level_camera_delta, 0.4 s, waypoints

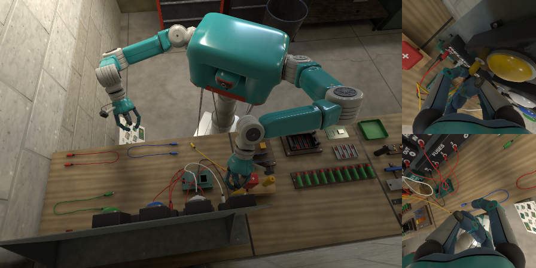R -271 754 375, 23 80 -55, -31 60 74, 0, tips 0 22 80, 15 0 123, 0 -8 98, -15 0 123. L 122 700 128, -11 77 -63, 24 -59 -77, 0, tips 0 -22 80, 9 0 120, 0 8 98, -9 0 120. Base. Camera 1860, 1 91 42, 100 -1 0

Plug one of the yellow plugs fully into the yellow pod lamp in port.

R500500500500500500500t500501505i500500500m500490490r500500500 L500499499t500499505i483500488m500509489r517500488 B500500499
